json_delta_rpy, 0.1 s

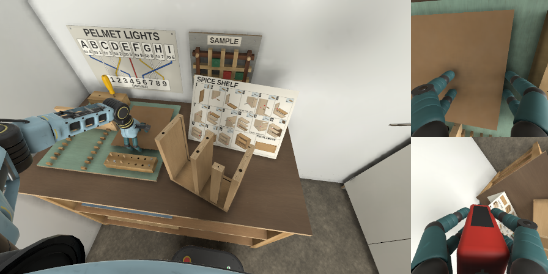R 365 -399 469, 63 0 -78, -60 65 -48, 33, tips 20 -23 130, 19 27 130, -19 24 130, -19 -25 131. L 549 382 40, 16 0 -99, -99 -2 -16, 85, tips 19 51 131, 19 -50 131, -19 -51 131, -19 51 131. Base. Head 8 52. Camera 128 10 657, 61 9 -79, 14 -99 0

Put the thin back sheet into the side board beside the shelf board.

{"right": {"grip": 0.17}, "left": {"position": {"x": 2.9, "y": 0.0, "z": 0.5}, "rotation": {"roll": -0.2, "pitch": -0.6, "yaw": 0.2}, "grip": 0.73, "thumb": {"thumb_x": 0.0, "thumb_y": -5.0, "thumb_z": 0.5}, "index": {"index_x": 0.0, "index_y": 7.1, "index_z": 0.8}, "middle": {"middle_x": 0.0, "middle_y": 7.1, "middle_z": 0.5}, "ring": {"ring_x": 0.0, "ring_y": -7.1, "ring_z": 0.6}}}
